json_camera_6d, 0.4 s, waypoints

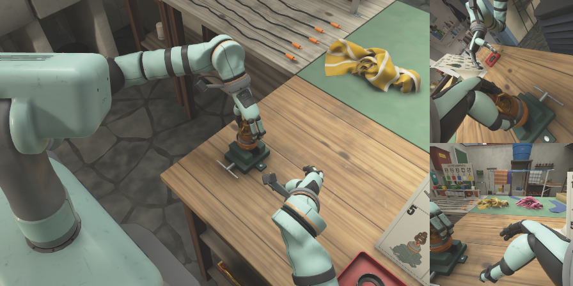R 170 80 834, -29 -2 96, 87 -41 26, 72, tips 12 -3 104, 18 81 105, 4 81 105. L 82 -30 959, 6 62 78, -60 -60 53, 39, tips 13 -14 104, 18 -66 105, 3 -65 105. Base. Camera 839, -6 -63 -78
{"right": {"position": [0.170, 0.080, 0.834], "rotation": [-0.387, -0.912, -0.135, 0.874, -0.410, 0.261], "gripper": 0.072, "thumb": [0.012, -0.003, 0.104], "index": [0.018, 0.081, 0.105], "middle": [0.004, 0.081, 0.105]}, "left": {"position": [0.082, -0.030, 0.959], "rotation": [-0.799, 0.497, -0.338, -0.598, -0.603, 0.528], "gripper": 0.039, "thumb": [0.013, -0.014, 0.104], "index": [0.018, -0.066, 0.105], "middle": [0.003, -0.065, 0.105]}, "base": [0.000, 0.000, 0.000]}

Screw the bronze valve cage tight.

{"right": {"position": [0.170, 0.080, 0.834], "rotation": [-0.387, -0.912, -0.135, 0.874, -0.410, 0.261], "gripper": 0.072, "thumb": [0.013, -0.004, 0.104], "index": [0.018, 0.081, 0.105], "middle": [0.004, 0.081, 0.105]}, "left": {"position": [0.082, -0.031, 0.959], "rotation": [-0.947, 0.282, -0.154, -0.315, -0.728, 0.609], "gripper": 0.022, "thumb": [0.017, -0.053, 0.089], "index": [0.017, -0.038, 0.097], "middle": [0.003, -0.050, 0.101]}, "base": [0.000, 0.000, 0.000]}
